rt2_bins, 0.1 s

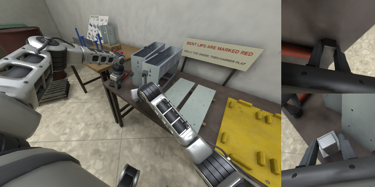R 485 205 66, 58 49 -64, 65 -76 0, 44. L 542 392 15, 0 20 -98, -100 -1 0, 26. Base. Camera 117 33 424, 68 29 -67, 40 -92 0

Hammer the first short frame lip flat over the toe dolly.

0 128 128 128 129 129 140 153 128 128 128 128 128 128 252 128 128 128
